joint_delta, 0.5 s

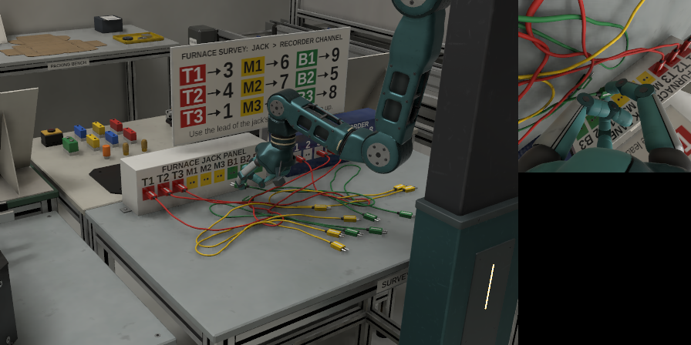R joints -22 1 108 0 -109 -14, 433 168 54, 52 38 -77, 61 46 64, 24, tips 0 30 107, 8 5 147, -18 11 154. Torso joints 783. Base. Camera -836 1017 730, 76 -53 -39, -57 -82 3

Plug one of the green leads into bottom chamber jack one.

R410457584488487882484t500499500i489493492m512493495 B500500500
